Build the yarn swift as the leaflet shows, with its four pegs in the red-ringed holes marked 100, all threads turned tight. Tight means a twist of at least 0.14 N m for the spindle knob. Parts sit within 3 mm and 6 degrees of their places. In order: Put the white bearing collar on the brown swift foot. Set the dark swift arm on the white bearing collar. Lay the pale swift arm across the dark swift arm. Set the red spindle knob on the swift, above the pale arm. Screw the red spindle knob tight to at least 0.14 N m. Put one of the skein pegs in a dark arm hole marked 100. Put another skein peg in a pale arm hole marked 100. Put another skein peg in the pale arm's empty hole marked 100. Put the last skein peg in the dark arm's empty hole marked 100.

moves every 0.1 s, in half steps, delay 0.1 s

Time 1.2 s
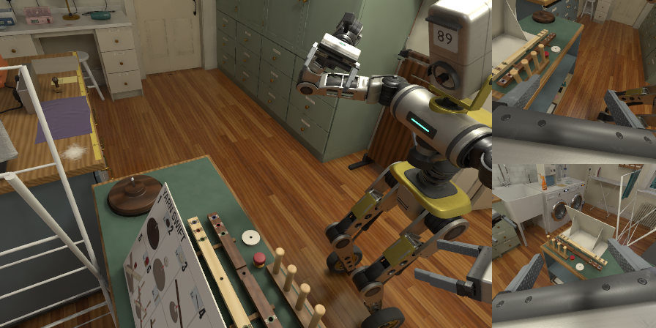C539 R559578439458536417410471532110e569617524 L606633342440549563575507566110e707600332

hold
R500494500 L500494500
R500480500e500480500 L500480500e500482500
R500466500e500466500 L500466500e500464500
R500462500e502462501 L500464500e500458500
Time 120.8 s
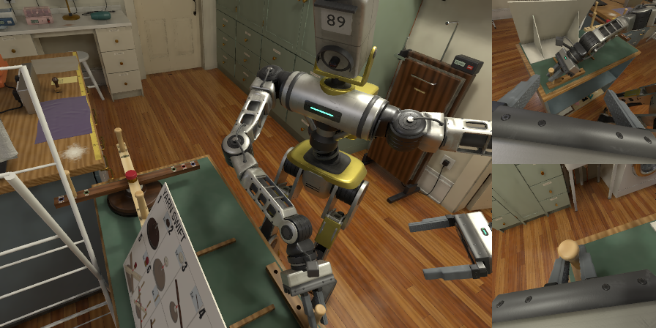C539 R554676325526566429406500466017e504629425 L597625342414549515521507597110e685592393

R497454500
R495450503
R484454518e464470507
R468460534500502500500
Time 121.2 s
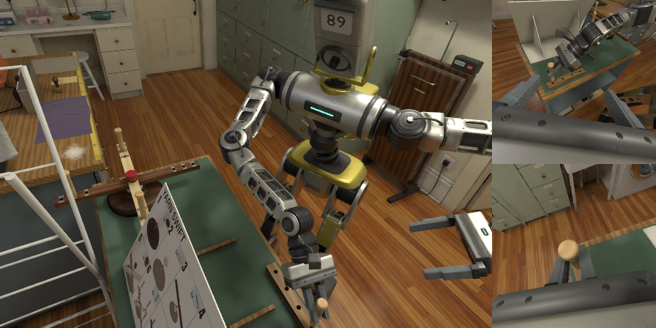C539 R554668325526566429406500466017e502626425 L597625342414549515521507597110e685592393

R448470556500504500500
R433478572500504500500
R423484579501504498500
R421490581501504498500
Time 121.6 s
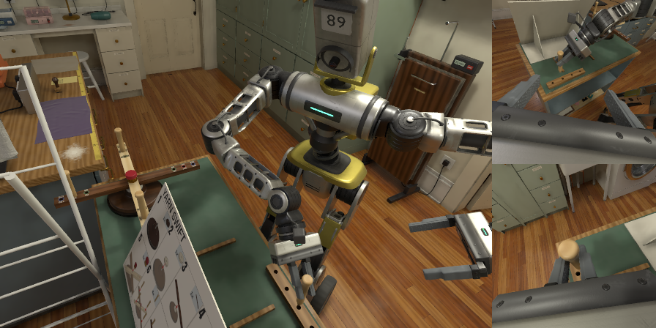C539 R544661336524565428405499468017e487622433 L597626342414549515521507597110e685592393

R423496582500504500500
R423498582502504501500e432494584
R421498581502504501500e438490589
R420498579500504500500e444488594
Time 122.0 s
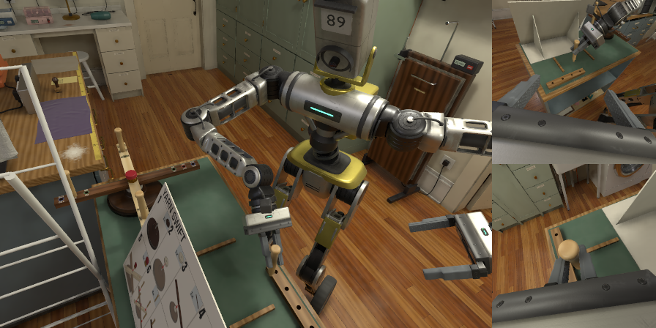C539 R525659355521566427404500472017e467621454 L597625342414549515521507597110e685592393

R421500581500504500500e451486599
R421500581501504498500
R420498579501504498500
R420498579500504500500
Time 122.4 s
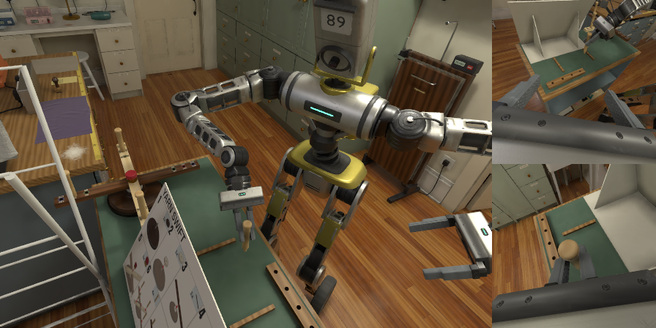C539 R510659370519565427403500474017e460619470 L597625342414549515521507597110e685592393

R421498581500504500500
R425500583500504500500e494472612
R428498586502506501500
R432496589502508501500
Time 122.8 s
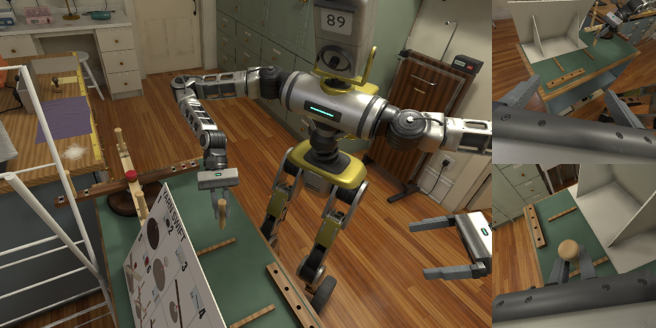C539 R494658388517565426403500477017e456615494 L597625342414549515521507597110e685592393

R439496594500510500500
R443496598500512500500
R449494600501514498500
R454492601501514498500
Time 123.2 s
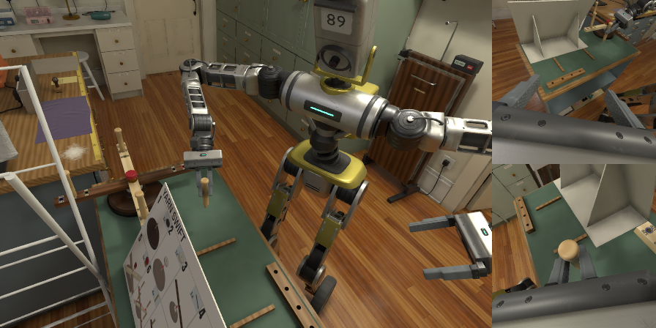C539 R480657408511565425401500485017e461610519 L597625342414549515521507597110e685592393

R460492603500516500500
R466490605500518500500e579472600
R473490603500520500500e590474593
R479490595500518500500e591476579
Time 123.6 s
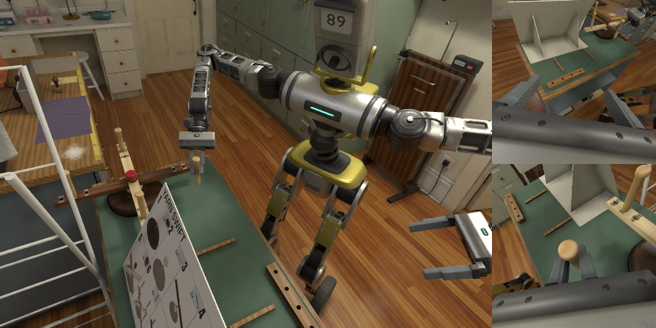C539 R471655433501565424400500498017e480602546 L597626342414549515521507597110e685592393

R485494574500514500500e575484554
R490494548500510500500e551486532
R494498523e524492514
Re506498502
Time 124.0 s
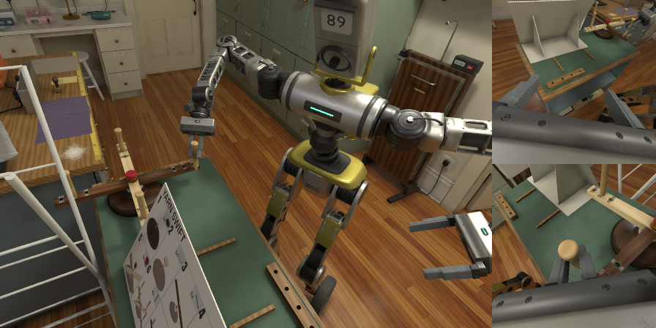C539 R468654446494565424400500507017e491600554 L597626342414549515521507597110e685592393

hold
R500500500
R499500502500502500500
R484500508
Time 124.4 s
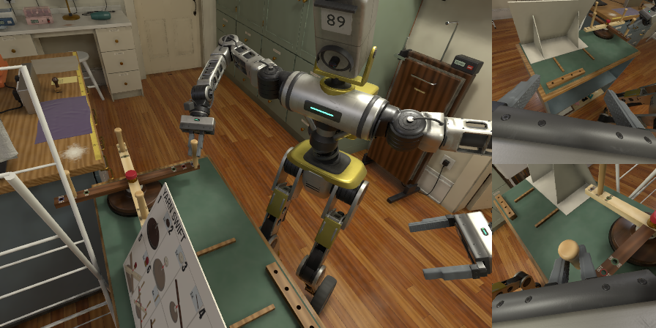C539 R468653447494565424400500508017e492599555 L597625342414549515521507597110e685592393

R466500517
R451502523
R447504525502500501500
R460508519
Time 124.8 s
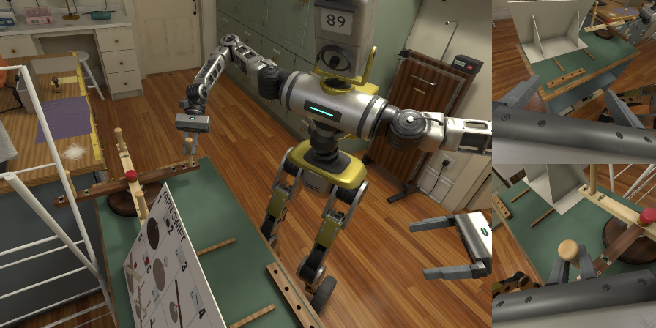C539 R462654450494565424400500509017e493600556 L597625342414549515521507597110e685592393

R479516511
R492520504
R497520500
R500524500
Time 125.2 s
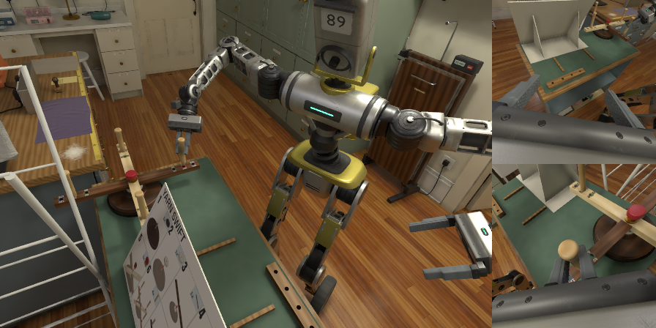C539 R456656453493566425400499509017e492601555 L597625342414549515521507597110e685592393

R500528500
R500528500e494510498
R500528500
R500520500
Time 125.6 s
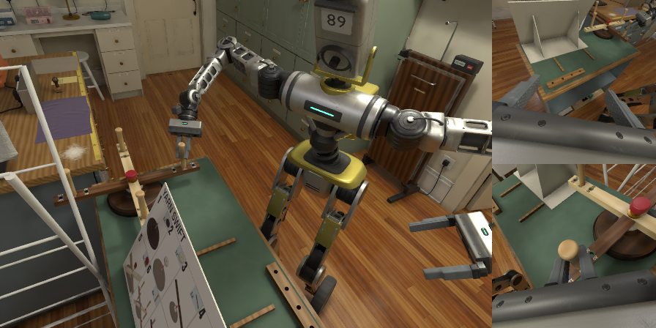C539 R456662453493565425400499509017e491602554 L597625342414549515521507597110e685592393

hold
hold
hold
R499502502
R499496502504500498523
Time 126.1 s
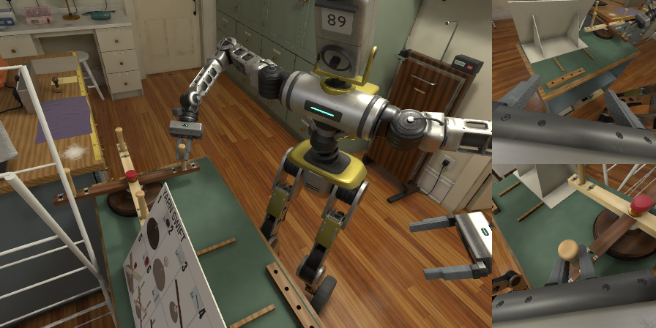C539 R456663452493565424400499509017e491603554 L597626342414549515521507597110e685592393

R499496502
R500496500500500500500
hold
R500498503
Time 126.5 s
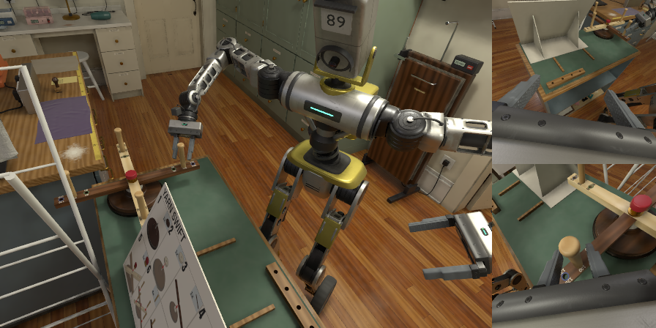C539 R456662453493566425400500509040e491602555 L597625342414549515521507597110e685592393

R502494514
R502490530
R504486544
R505480555
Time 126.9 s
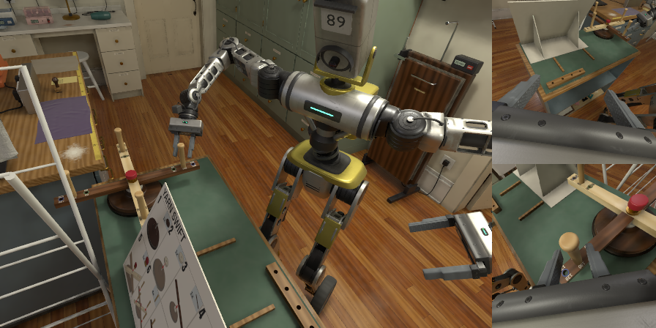C539 R456661456493566425400499509040e494602556 L597625342414549515521507597110e685592393

R503464558500498500500
R498446557
R502436550
R506434541e546506513
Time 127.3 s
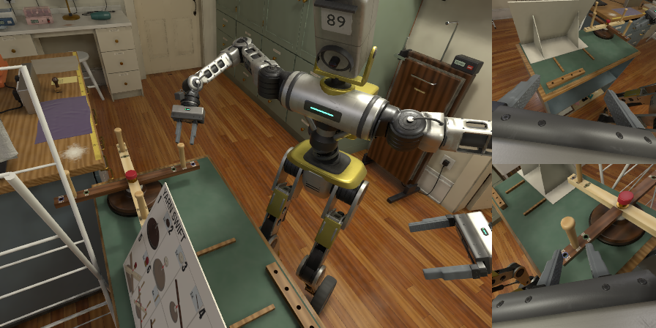C539 R456653468493566425400499508040e507603562 L597625342414549515521507597110e685592393

R506446528 Le500500500
R504466518e519498505 Le500506500
R502484507e509490502
Re500496500
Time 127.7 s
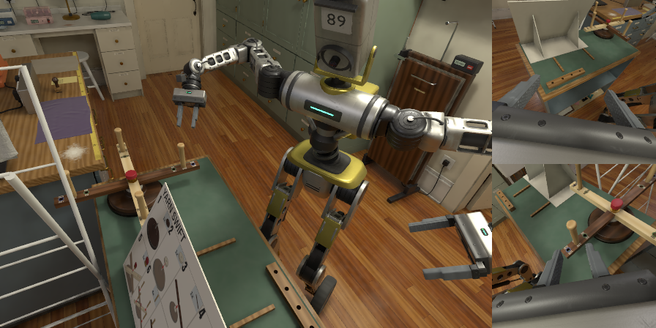C539 R458642474493566425400499508040e515604564 L597626342414549515521507597110e685592393

hold
hold
hold
hold
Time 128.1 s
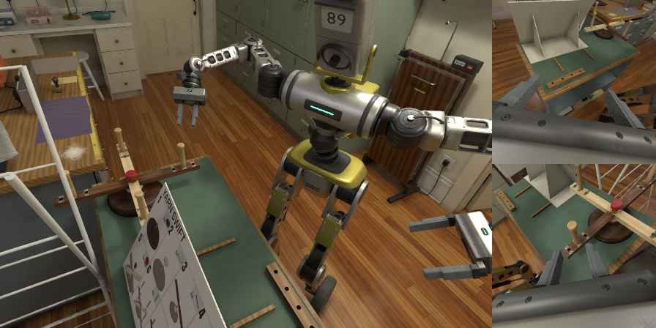C539 R458641475494566425400499508040e515603564 L597625342414549515521507597110e685592393

hold
hold
hold
hold
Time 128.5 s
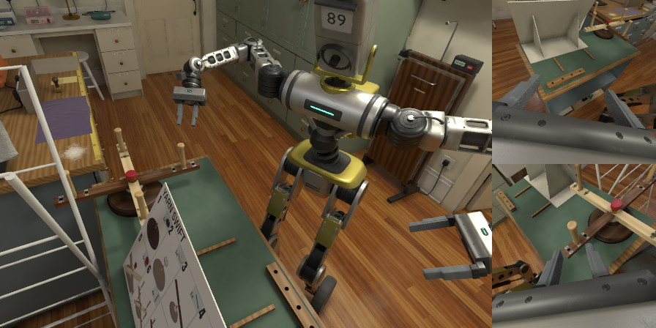C539 R458641475494566425400499508040e515603564 L597625342414549515521507597110e685592393

hold
hold
hold
hold
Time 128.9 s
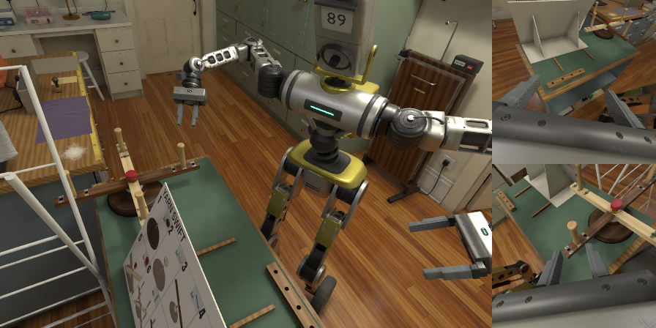C539 R458641475494566425400499508040e515603564 L597625342414549515521507597110e685592393

done
